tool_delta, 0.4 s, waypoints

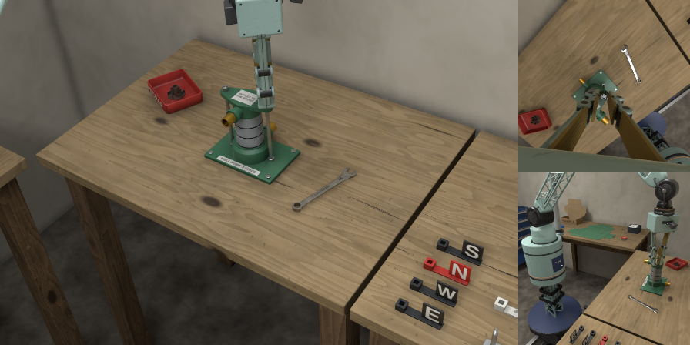R -51 810 1154, 0 100 0, 8 0 -100, 22. Camera 997, -5 66 75, 100 8 0

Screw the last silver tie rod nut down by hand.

R500500500500500500478
